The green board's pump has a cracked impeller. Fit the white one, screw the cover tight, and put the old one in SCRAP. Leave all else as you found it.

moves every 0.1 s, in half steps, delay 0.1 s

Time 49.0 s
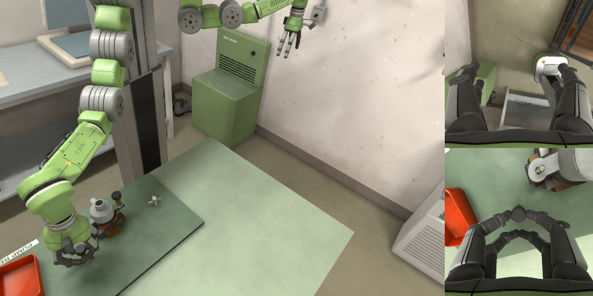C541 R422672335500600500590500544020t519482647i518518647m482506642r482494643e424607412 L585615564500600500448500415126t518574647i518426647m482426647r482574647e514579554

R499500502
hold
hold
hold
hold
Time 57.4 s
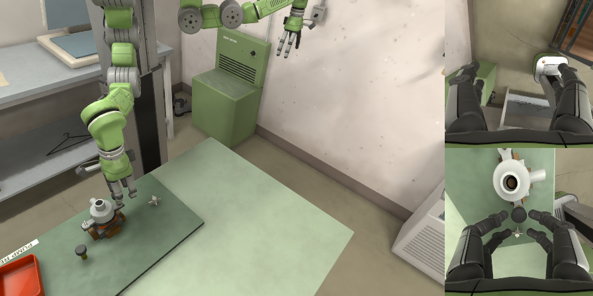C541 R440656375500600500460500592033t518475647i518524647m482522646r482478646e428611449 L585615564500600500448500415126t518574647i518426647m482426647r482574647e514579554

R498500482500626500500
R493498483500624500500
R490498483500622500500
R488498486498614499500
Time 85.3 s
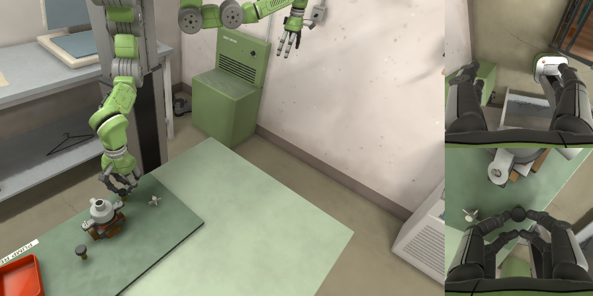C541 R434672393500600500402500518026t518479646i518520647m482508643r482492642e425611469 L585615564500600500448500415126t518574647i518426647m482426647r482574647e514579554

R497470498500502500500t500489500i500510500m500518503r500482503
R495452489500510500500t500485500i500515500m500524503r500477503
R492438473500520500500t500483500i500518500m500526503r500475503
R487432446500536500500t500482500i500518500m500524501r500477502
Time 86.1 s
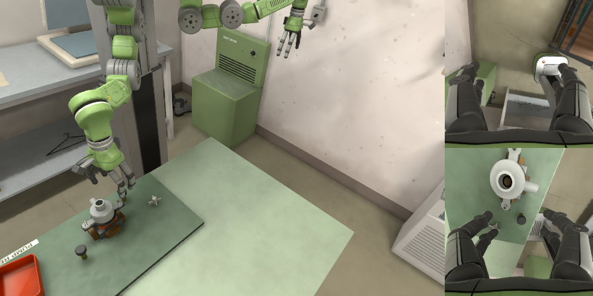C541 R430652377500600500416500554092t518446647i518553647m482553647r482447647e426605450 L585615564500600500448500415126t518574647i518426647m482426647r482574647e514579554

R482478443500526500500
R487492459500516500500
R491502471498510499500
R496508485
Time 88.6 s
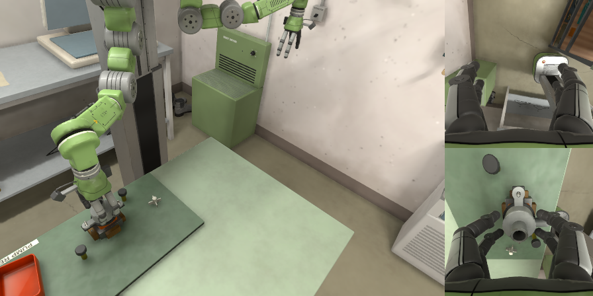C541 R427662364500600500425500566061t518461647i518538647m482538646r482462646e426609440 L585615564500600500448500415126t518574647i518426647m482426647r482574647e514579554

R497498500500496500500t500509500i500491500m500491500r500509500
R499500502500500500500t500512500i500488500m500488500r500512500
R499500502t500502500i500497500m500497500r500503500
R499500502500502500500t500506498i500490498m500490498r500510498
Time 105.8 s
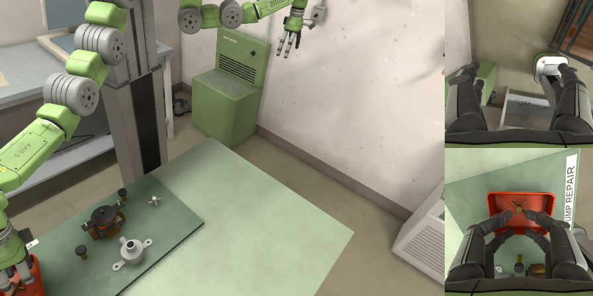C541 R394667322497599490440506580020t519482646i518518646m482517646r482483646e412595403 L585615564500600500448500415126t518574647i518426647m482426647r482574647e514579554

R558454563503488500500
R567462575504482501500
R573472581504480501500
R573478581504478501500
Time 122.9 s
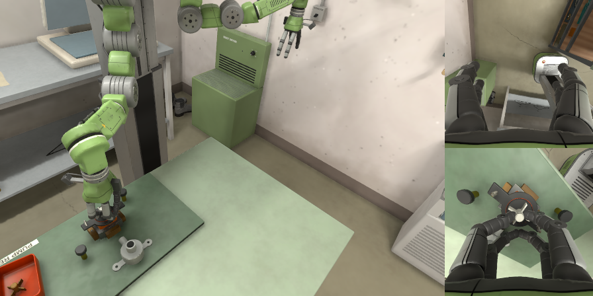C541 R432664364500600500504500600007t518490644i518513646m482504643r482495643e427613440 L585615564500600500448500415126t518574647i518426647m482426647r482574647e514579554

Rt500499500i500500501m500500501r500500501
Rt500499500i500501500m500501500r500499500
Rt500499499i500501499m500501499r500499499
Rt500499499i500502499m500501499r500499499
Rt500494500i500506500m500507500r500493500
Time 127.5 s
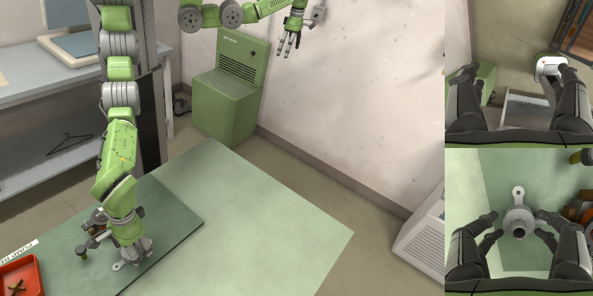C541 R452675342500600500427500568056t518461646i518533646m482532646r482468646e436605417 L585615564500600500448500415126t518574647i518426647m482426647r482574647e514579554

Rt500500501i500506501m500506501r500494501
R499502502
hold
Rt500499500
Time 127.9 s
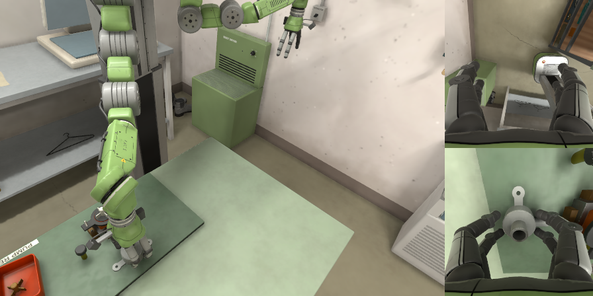C541 R452676342500600500427500568060t518462647i518538647m482537647r482463647e436605417 L585615564500600500448500415126t518574647i518426647m482426647r482574647e514579554

hold
Rt500503500i500497500m500497500r500503500
R499498502498498499500t500509500i500491500m500491500r500509500
R499498502500496500500t500512500i500488500m500488500r500512500
R499498502500498500500t500503499i500497499m500497499r500504499
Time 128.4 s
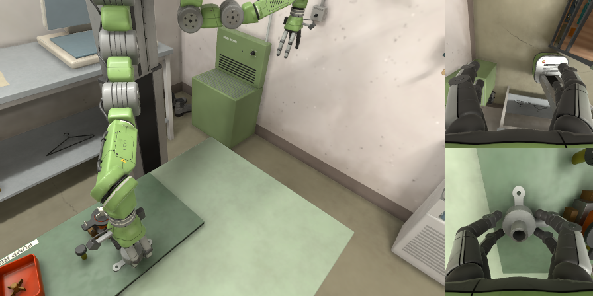C541 R452676342500600500426500567046t518469647i518531647m482531647r482469647e436605418 L585615564500600500448500415126t518574647i518426647m482426647r482574647e514579554

R499498502500502500500t500508498i500489498m500489498r500511498
Rt500514496i500480494m500480494r500520494
Rt500518495i500475492m500474492r500526492
hold
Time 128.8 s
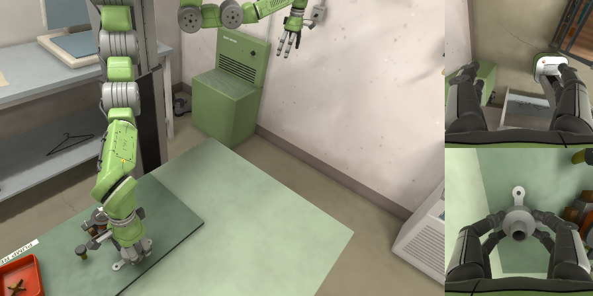C541 R452676342500600500426500567040t519472646i518528646m482528646r482472646e436605418 L585615564500600500448500415126t518574647i518426647m482426647r482574647e514579554

R499496502
R499484502
R498470503
R490450510500502500500
R480436518
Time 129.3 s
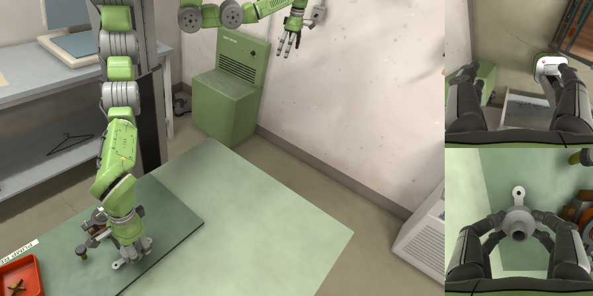C541 R451672343500600500426500567040t519472646i518528646m482528646r482472646e435605419 L585615564500600500448500415126t518574647i518426647m482426647r482574647e514579554

R464426531
R449424545500502500500
R439432555
R435444557502502501500
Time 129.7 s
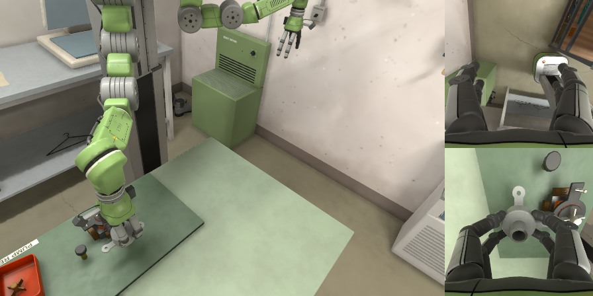C541 R444657350501600499427501569040t519472646i518528646m482528646r482472646e431604427 L585615564500600500448500415126t518574647i518426647m482426647r482574647e514579554

R437458554
R444470548
R454486541
R461498534
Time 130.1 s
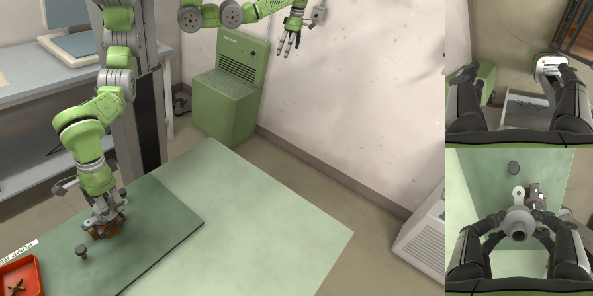C541 R432649360500600499428501569040t519472646i518528646m482528646r482472646e427604437 L585615564500600500448500415126t518574647i518426647m482426647r482574647e514579554

R474512523
R484518513502502501500
R492518504
R496512502
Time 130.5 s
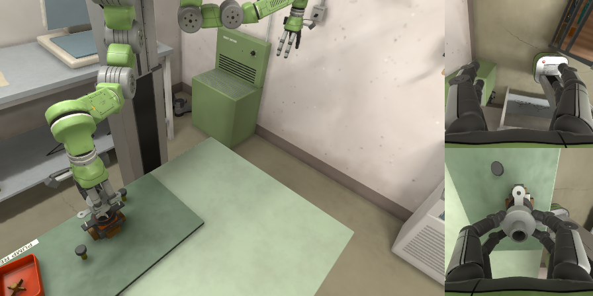C541 R427652364500600500428500569040t519472646i518528646m482528646r482472646e426605440 L585615564500600500448500415126t518574647i518426647m482426647r482574647e514579554

R499508502
R499504502
R499502502
hold
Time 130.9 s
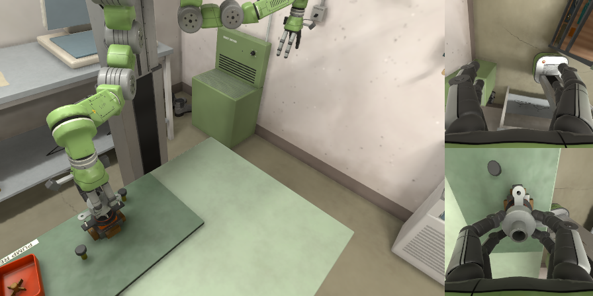C541 R427653364500600500428500570040t519472646i518528646m482528646r482472646e426606440 L585615564500600500448500415126t518574647i518426647m482426647r482574647e514579554

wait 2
R499510502500496500500
R499520502500494497500
R500526503
R499526502
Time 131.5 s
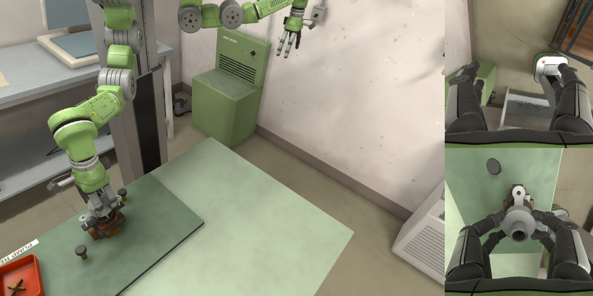C541 R427656364501600500426501568040t519472646i518528646m482528646r482472646e426607440 L585615564500600500448500415126t518574647i518426647m482426647r482574647e514579554

R499524502
R499522502
R499516502499500502500
R499512502
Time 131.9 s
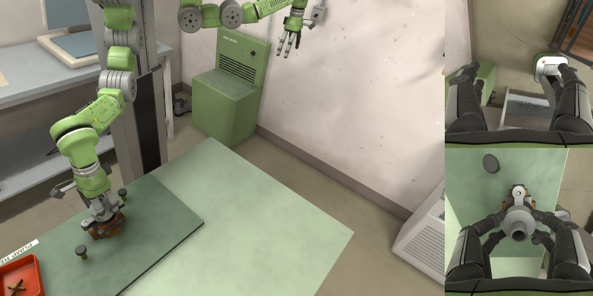C541 R427661364501600500426501568040t519472646i518528646m482528646r482472646e426609441 L585615564500600500448500415126t518574647i518426647m482426647r482574647e514579554

R499506502
R499504502
hold
hold
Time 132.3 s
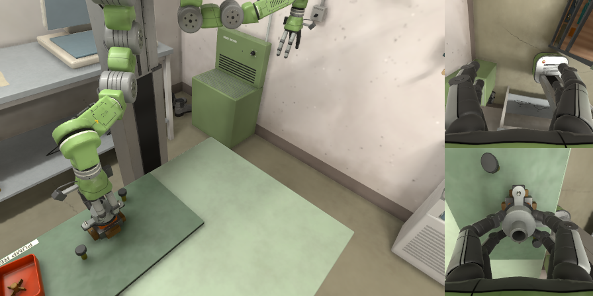C541 R427662364500600499426501567040t519472646i518528646m482528646r482472646e426609441 L585615564500600500448500415126t518574647i518426647m482426647r482574647e514579554

hold
R499502502t500508498i500488497m500488497r500512497
R499500502t500499500i500499500m500499500r500501500
Ri500501500m500501500r500499500
Rt500499500i500501500m500501500r500499500
R499498502t500498500i500502500m500501500r500498500
R497494500t500497500i500502500m500502500r500498500
R497484500t500491500i500509500m500509500r500491500
R497474500t500488500i500512500m500513500r500488500
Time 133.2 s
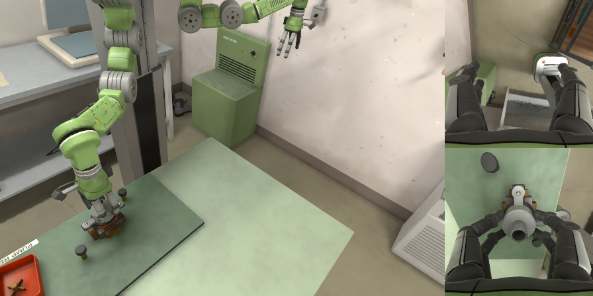C541 R427662364500600500426500568048t519468646i518532646m482532646r482468646e426609441 L585615564500600500448500415126t518574647i518426647m482426647r482574647e514579554

R499462502500498500500m500510500
R499458504501494498500
R503466520501488498500
R508480540500480500500
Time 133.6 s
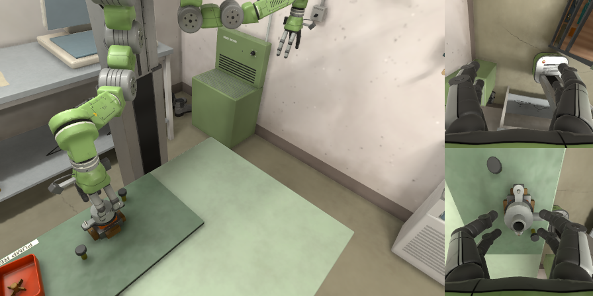C541 R427654365501600500424501565070t519457646i518543646m482542646r482458646e426606442 L585615564500600500448500415126t518574647i518426647m482426647r482574647e514579554

R514498566500464500500
R515512582500452500500
R516524585502446501500
R516530578502448501500
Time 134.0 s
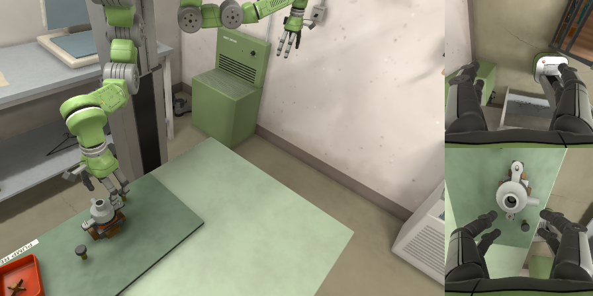C541 R430654379500600499409501542070t519457646i518543646m482543646r482457646e426607457 L585615564500600500448500415126t518574647i518426647m482426647r482574647e514579554

R514532564500460500500
R510530549501472498500
R504528532501482498500
R502524518501490498500
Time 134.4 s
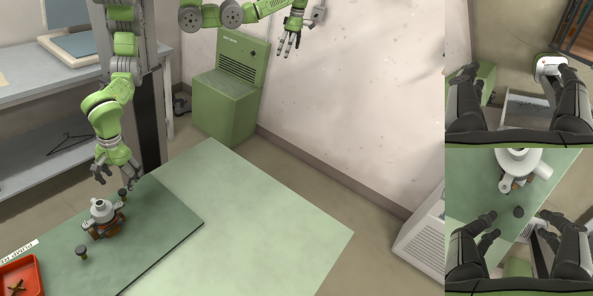C541 R434661391500600499401500516070t519457646i518543646m482543646r482457646e426608468 L585615564500600500448500415126t518574647i518426647m482426647r482574647e514579554

R500520510500496500500
R499514504
R497510500
R497506500
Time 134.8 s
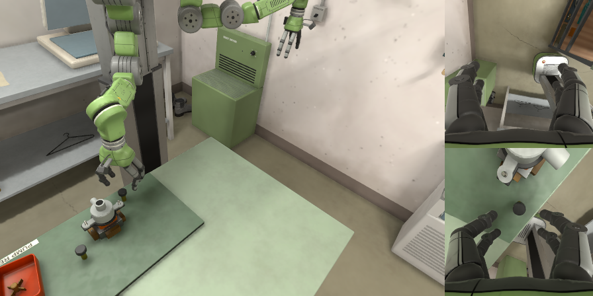C541 R434665393500600499401500513070t519457646i518543646m482543646r482457646e425609469 L585615564500600500448500415126t518574647i518426647m482426647r482574647e514579554

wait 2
R498500499
hold
R497502500t499503500i500497500m500497500r500503500
R497510500t499509500i500491500m500491500r500509500
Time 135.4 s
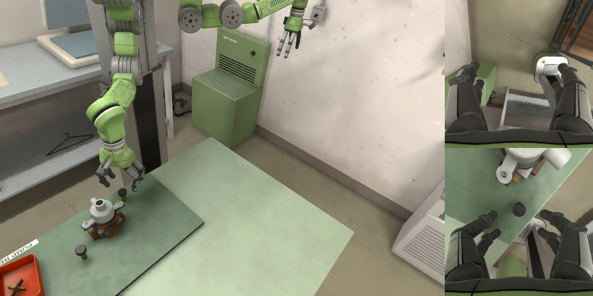C541 R434665393500600499401500514070t519457646i518543646m482542646r482458646e425610469 L585615564500600500448500415126t518574647i518426647m482426647r482574647e514579554

R497518500502500501500t500512500i500488500m500488500r500512500
R497522500t500512500i500488500m500488500r500512500
R497520500t500512500i500488500m500488500r500512500
R497516500t500512500i500489500m500489500r500512500
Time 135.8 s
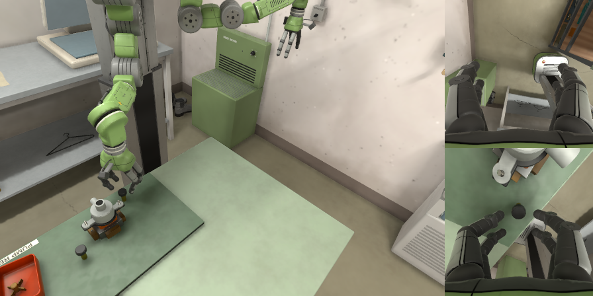C541 R434670393500600500401500514041t518472646i518529646m482529646r482471647e425611469 L585615564500600500448500415126t518574647i518426647m482426647r482574647e514579554

R498512499t500512500i500489500m500489500r500512500
R499508502t500511500i500489500m500489500r500512500
R499504502t500505500i500491500m500494500r500505500
Rt500499500i500501500m500496500r500505500
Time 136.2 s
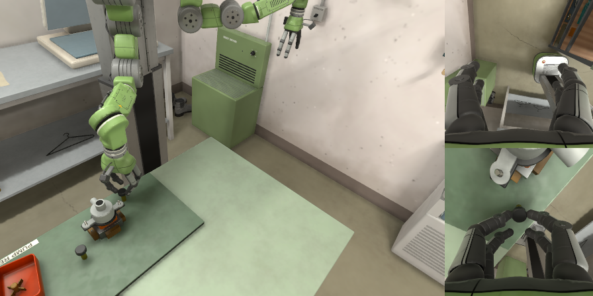C541 R434671393500600500401500514022t518482647i518520647m482516646r482484647e425611469 L585615564500600500448500415126t518574647i518426647m482426647r482574647e514579554

Rt500504498i500496498m500498499r500503499
Rt500511496i500488496m500491497r500510496
R497500500t500515495i500480493m500484494r500516493
R498486499501496498500t500516494i500478492m500484493r500516493
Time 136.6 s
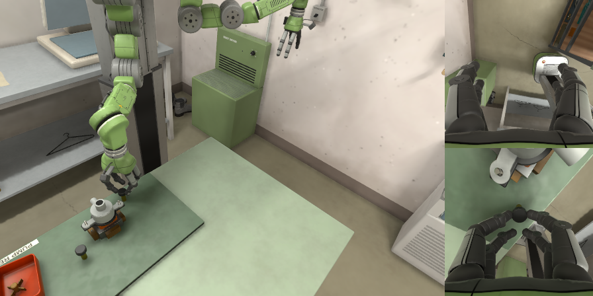C541 R434671393500600500401500514021t518484647i518520647m482508644r482493643e425611469 L585615564500600500448500415126t518574647i518426647m482426647r482574647e514579554

R498470496501492498500i500478491
R497450483500476500500
R495438469500458500500m500491496
R496432458500442500500
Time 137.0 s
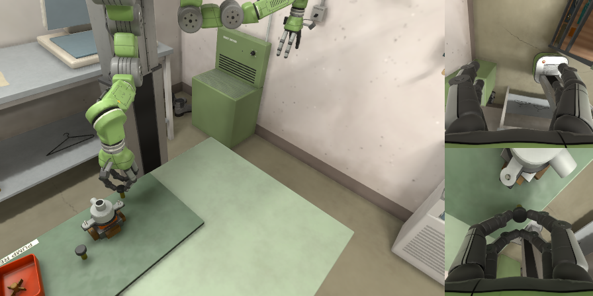C541 R434662390500600500400500497020t518484647i518520646m482506643r482495643e426608466 L585615564500600500448500415126t518574647i518426647m482426647r482574647e514579554

R496434453500436500500
R496442453500442500500
R497454459501456498500
R499470467500474500500
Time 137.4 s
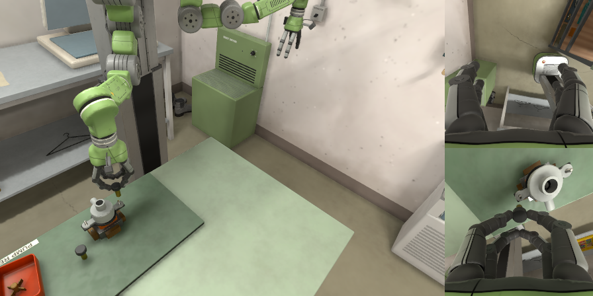C541 R433650380500600500409500458020t518484647i518520646m482507643r482495643e427602456 L585615564500600500448500415126t518574647i518426647m482426647r482574647e514579554

R502486477500486500500
R501498488
R498506496
R497510500
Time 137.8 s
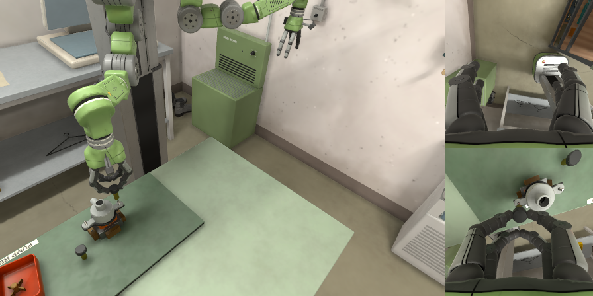C541 R434649377500600501412500452020t518484647i518520646m482507643r482495643e427601452 L585615564500600500448500415126t518574647i518426647m482426647r482574647e514579554

R499508502
hold
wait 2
R499500502
R502504501498498499500
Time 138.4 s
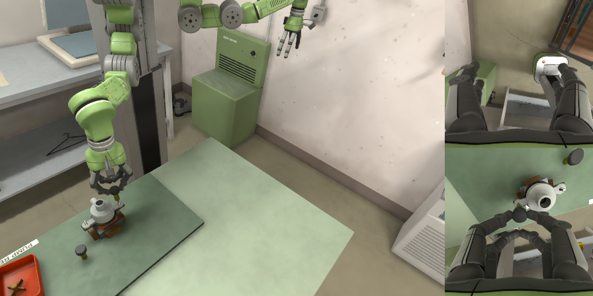C541 R434650377500600501412500453020t518484647i518520646m482507643r482495643e427601452 L585615564500600500448500415126t518574647i518426647m482426647r482574647e514579554

R502508501
R499510502
R497514500
R497516500
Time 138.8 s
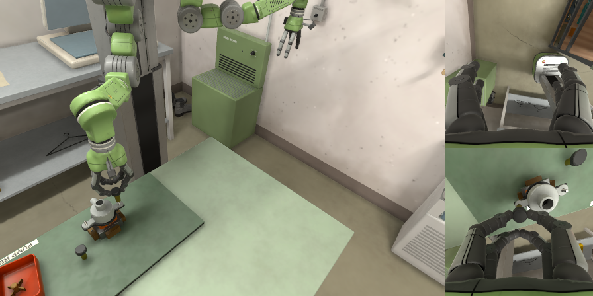C541 R434653377500600500412500452020t518484647i518520646m482507643r482495643e427602453 L585615564500600500448500415126t518574647i518426647m482426647r482574647e514579554

R497512500500504500500
R497506500500506500500
R499502502500506500500
R499502502500506500500
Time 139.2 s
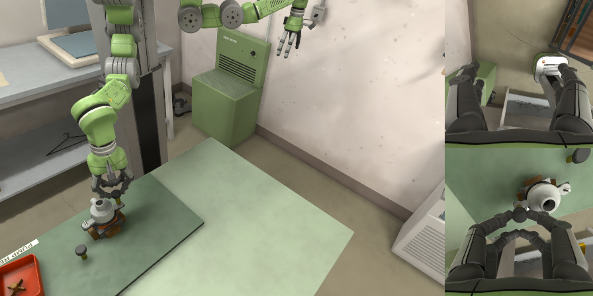C541 R434655377500600500411500455020t518484647i518520646m482507643r482495643e427603453 L585615564500600500448500415126t518574647i518426647m482426647r482574647e514579554

R499502502500506500500
R500504500498512499500
R503502502498536499500
R508500503500566500500e502504501 Le500502500
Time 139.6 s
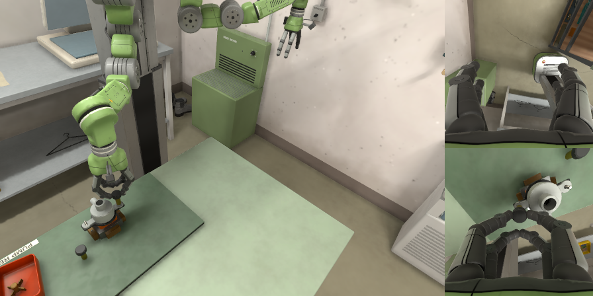C541 R435655377500600499406500466020t518484647i518520646m482507643r482495643e427604454 L585615564500600500448500415126t518574647i518426647m482426647r482574647e514579554

R512500504500594500500
R514500500500610500500
R517500497500616500500
R516500494500616500500
